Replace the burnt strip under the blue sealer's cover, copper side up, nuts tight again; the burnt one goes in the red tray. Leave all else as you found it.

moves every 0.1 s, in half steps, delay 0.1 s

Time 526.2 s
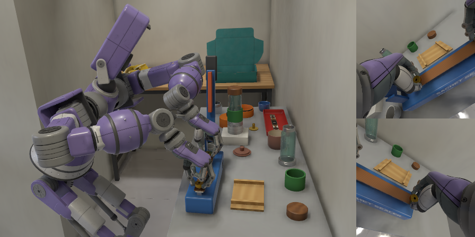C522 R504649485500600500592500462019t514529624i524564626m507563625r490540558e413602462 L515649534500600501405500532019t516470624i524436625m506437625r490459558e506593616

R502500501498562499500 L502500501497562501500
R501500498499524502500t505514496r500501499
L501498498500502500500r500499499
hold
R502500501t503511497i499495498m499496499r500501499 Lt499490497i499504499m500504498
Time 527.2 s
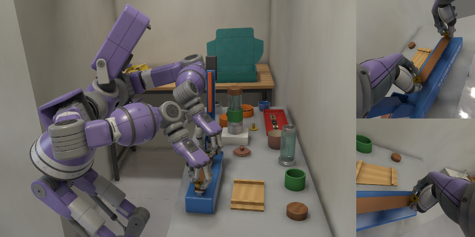C522 R504649485500600500572500431023t514527624i524564625m507564625r490541557e420600464 L515649535500600500423500564023t516472624i524435625m506435625r490458557e508596626

R498500499502408501500t500498500m500502500 L500500500502408501500i500498500m500498500e481480416
R498500499502402501500t500499500 L499500497503402499500i500499500
R499500497501404498500i500502500r500500502 L501500498501404498500m500498500r500501504
R500500500501408498500m500501500r500499505 L500502500501408498500r500501505e472500420
R500500500501408498500t500501500r500499506 L500502500502408501500i499500500r500501506e465496419
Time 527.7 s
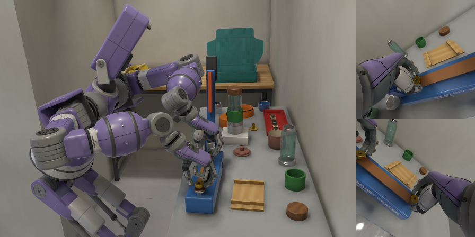C522 R504649485499600500600501502028t514525624i524567625m507567625r490541557e409604461 L515649534500600500400500491027t516474624i524432625m506433625r490458558e503593606

R501500498500408500500r500499506 L500500500502408501500r500501504
R501500498500400500500r500500504 L500500500501400498500r500500503
R502500501503414499500 L500500500501416498500r500500502e469518439
R501500503503454499500r500500501 L500500500500458500500t499500500
Rr500500501 L500498500500488500500r500500501
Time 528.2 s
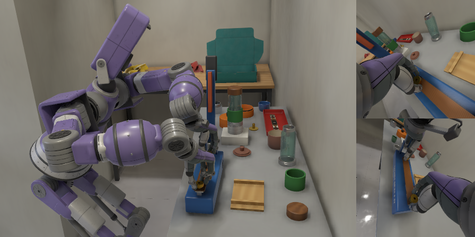C522 R504649485500600501565500576028t514526624i524569625m507568625r490540565e418606463 L515650534500600500442500419028t516474624i523432625m506432625r490460564e495595587

R499500502498498499500 Lr500500501
hold
L500502500
hold
Rt501502500i499497500m500498500 Lt500498500m500502500
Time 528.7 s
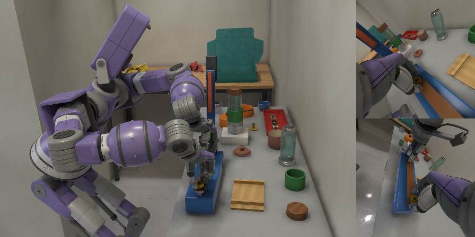C522 R504649485500600500560500580028t514526624i524569625m507568625r490540566e419607463 L515649534500600500446500416028t515475624i523432625m506432625r490460566e494596586

R498500499500502500500t501505500i499495500m500496500 L500500500500502500500t500495500i500503501m500505500
R500500500500504500500i500495500m500496500 L500500500500506500500
R500500500500508500500t500499500i500495500m500496500 L500500500500508500500t500501500i500504500m501505500
R500500500500512500500t500503499i500498499m499499499 L502500501500512500500t500501500i500506500m501501500
R500500500500522500500t501510498i499497499m499497499r500500498 L500500500500522500500i500506500
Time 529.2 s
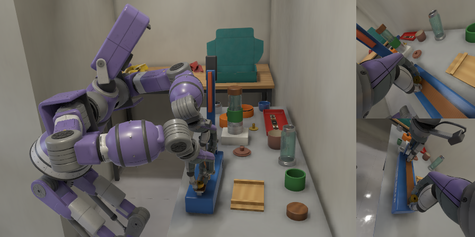C522 R504649485500600500563500577023t515526625i524564626m507565625r490540566e419607463 L515649535500600500442500418023t515474625i524435626m506436626r490460566e495595587

R498502499500536500500t502516496i499495498m499495498r500500497 L500500500500536500500t501492499i500502500m500502499e509480522
R500500500500560500500t502516496m500495498 L500500500500558500500t501488497i499504498m499505498r500500497e520486540
R500500500499580502500i499493498m500494498r500500497 L500500500500580500500
R502500501500590500500i499492498r500500497 L500500500499592502500t500489497i499506498m500505498r500500497
R502500501500592500500 L500500500499592502500t499489497m500506498r500500497
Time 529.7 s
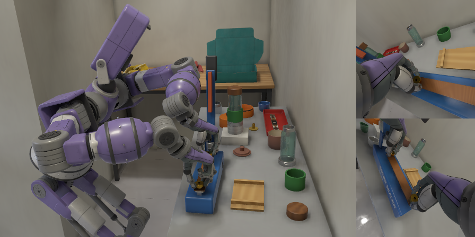C522 R504649485499600500593501536020t514530624i524564625m506564625r490540562e411606461 L515650534500600501409500458020t516472624i524436626m506437625r490460563e499592596

R500500500500596500500t503514496r500500497 L500500500499594502500t499487497i499507498
R502500501500598500500 L500498500499596502500t499486496i499508497m500507497r500500497
R502500501500600500500e543476509 L500500500500598500500r500499497
R500500500500606500500r500501498 L500500500498604499500e519518589
R501500498498590499500 L499498502497588501500i499507498r500499497
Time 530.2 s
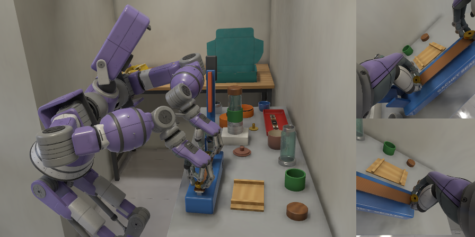C522 R504650485500600501586501449019t514530624i524563625m506564625r490540559e414603462 L515650534500600501411500546019t515471624i524437625m506437625r490459559e506593618

R503500499498552499500 L502498501499548502500
Rt504515496r500501498 L500498500500514500500
Lt499489497i499507498m500506498r500499499
Lt499492498i499505499m500505498
Rt503509498i499496499m500497499 L500500500499498502500t499495499i499503499m500503499
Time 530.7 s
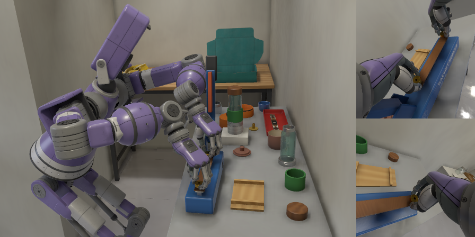C522 R504649485501600500565499424019t514529624i524563625m506563625r490542556e422599465 L515650534501600500430500571019t515471624i524437625m507437625r490458556e508596627

R500500500502494501500t500502500i500499500m500499500r500500501 L500500500499494502500t500499500i500501500m500501500r500501500
R500500500502486501500t500499500i500501500m500501500 L500500500500486500500t500501500i500499500m500499500
R500500500499470502500t500499500i500502500m500502500 L500500500502470501500t500501500i500498500m500499500
R500500500499450502500t500498500i500502500m500502500 L500500500502450501500t500502500i500498500m500498500
R500502500502422501500t500498500i500503500m500503500 L500500500500422500500i500497500m500498500e486476436
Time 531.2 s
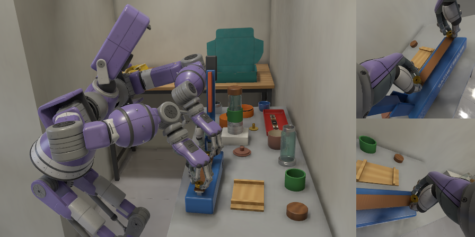C522 R504649486500600500577500436024t514527625i524565626m506565625r490542557e420600464 L515650535499600500419500558024t515473625i524435626m507435626r490458556e508596625

R498502499502406501500 L500500500501406498500t501502500
R499500497501404498500r500499501 L501500498501404498500m500498500r500501503
R501500498501406498500t501500500i500501500r500498505 L501500498500406500500r500501505e473500412
R501498498501410498500r500498506 L500500500502410501500r500501505e469496421
R500500500503408499500r500499506 L499500502503408499500t499500500i499500500r500501506
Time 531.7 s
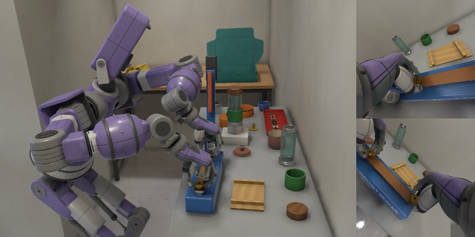C522 R504650485499600500599501516028t514525625i524568626m506568625r490541560e409605461 L515649534499600499403499477028t516475625i524432626m507432626r490460560e503593605

R500500500502406501500m500501500r500500504 L500500500501406498500r500500505e467514424
R502500501500398500500i499500500r500500503 L501500498500398500500r500500504e463516429
R502500501501424498500 L500500500500426500500
R500500500501466498500 L500500500501468498500
Rr500500501
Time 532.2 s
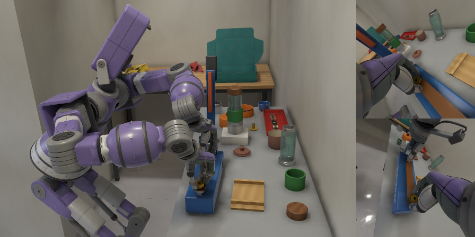C522 R504650485500600501561499579028t514525625i524568626m506569625r490540565e419607463 L515650534500600500446500416028t515475625i523432626m507432626r490460566e495595587

hold
Rt501502500i500498500m500499500 Lt500498500i500502500m500502500
Rt501506500i500495500m500495500 L500502500500502500500t500494500i500506500m500506500
R500500500500502500500i500495500 L500500500500504500500
R500500500500508500500t500501500i500494500m500495500 L500500500500508500500t500499500i500506500m500506500
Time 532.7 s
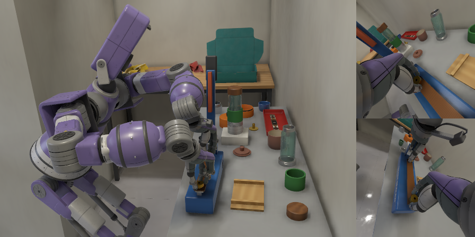C522 R504649485500600500560500580023t515528625i523565626m506566625r490540566e419607463 L515650534500600500446500416023t515473625i524435626m507435626r490460566e494596587

R500500500500512500500t500503499i500498499m500499500 L500500500500512500500t500496499i500503499m499502499
R500500500500520500500t501509498i500496499m500498499r500500499 L500500500500520500500t501490497i499505498m499504497r500500498e504486513
R500502500500530500500t502515496i499495498m500496498r500500497 L500500500499532502500t501483495i499506497m499506496r500500497
R500500500500554500500t502517495i499493498m500494497e464490495 L500500500499554502500e522494536
R500500500499578502500r500500497 L500500500500578500500i499507498m500506498r500500497
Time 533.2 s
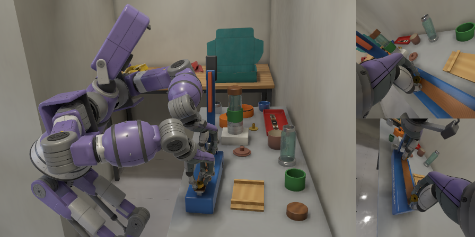C522 R504650485500600500576500565020t514529624i524564626m506564625r490540564e416607462 L515650534500600500429500430019t516471624i524437625m506437625r490460563e496593590

R499500502500590500500i498492498m500494498r500500497 L502500501500588500500r500500497
R500500500500592500500t503515496 L502500501500590500500e526480572
R502500501500594500500r500500497 L502500501500594500500r500499497e528494580
R502500501500598500500 L502500501499596502500
R502500501500600500500r500501497e543478509 L502500501499598502500
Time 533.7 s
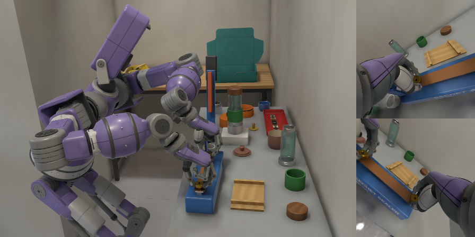C522 R504650485499600500599501488019t514530624i524564626m506564625r490540560e409605461 L515650534500600501400500506019t516471624i524437625m506437625r490459559e503591607

R503500499500602500500 L500500500499602502500t499486496i499508498r500499498
R501500498498594499500e570470521 L500500500499594502500
R500500500497558501500t504515496r500501498 L502500501497556501500
R501498498499524502500 L502498501498520499500r500499499
hold
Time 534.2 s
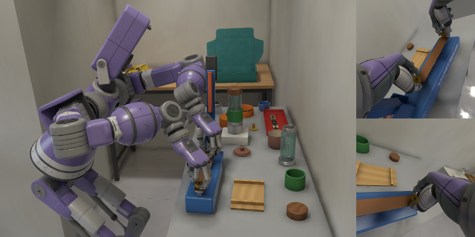C522 R504650486500600500566500425019t514529624i523563626m506564625r490541557e422599465 L515650534500600500430500571019t516471624i524437626m506437625r490458557e508596627

Rr500502499
R500500500500498500500t502511497i499494498m500496498r500501500 L500500500499498502500t499490497i499505498m500505498
R500500500500496500500t501503500i500498500m500499500 L500500500499494502500t500497500i500502500m500501500
R500500500500488500500t500499500i500501500m500501500r500499501 L500500500500488500500t500501500i500499500m500499500
R500500500500474500500t500499500i500501500m500502500 L500500500502474501500t500501500i500499500m500499500
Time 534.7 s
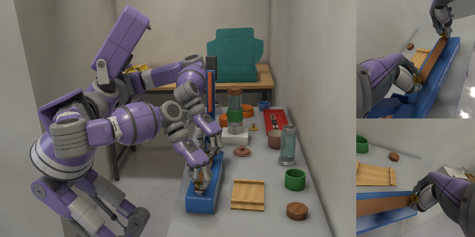C522 R504649485500600500567500426021t515528625i524564626m506564625r490543556e422599465 L515650534500600500428500569021t515472624i525436626m506436626r490457556e508596627

R500500500500454500500t500499500i500502500m500502500r500499500 L500500500502456501500t500502500i500498500m500498500e493484465
R500502500502428501500t500498500i500503500m500502500 L500500500500428500500t500502500i500498500m500498500
R498502499502408501500t500497500i500503500m500503500 L500500500500408500500t500502500i500497500m500497500e481478420
R498500499500402500500i500503500m500502500 L499500497501402498500i500497500r500501502
R500500500501406498500t500499500r500499502 L499500497501406498500i499498500r500501505
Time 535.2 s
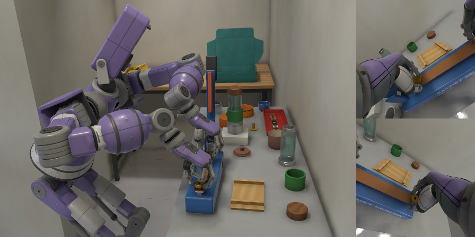C522 R504650485499600500597501478028t515525625i524568626m506568625r490542556e412603462 L515650534499600500401500515027t515475624i525433626m506433626r490457556e506593615

R501500498501408498500r500499505 L500502500502408501500r500501505e472502420
R501500498501408498500r500499507 L500502500502408501500r500501506e466498422
R501500498500404500500t500501499i500499499r500499506 L500500500501404498500r500501505
R500500500500398500500r500500505 L500500500501400498500
R501500503501418498500 L500500500500422500500e470514444
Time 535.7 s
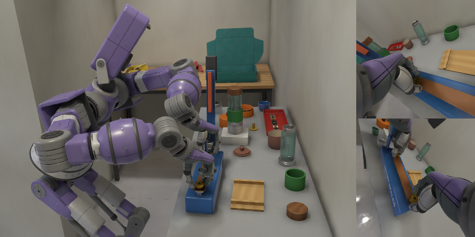C522 R504650485499600500579501561029t515525624i524568625m506568625r490540564e412606462 L515650534500600500426500433029t515475624i524432626m506432626r490459565e498593594

R501500503501460498500e527498505 L500500500500462500500
Lr500500501
hold
R500502500 Lt500499500
L501500498
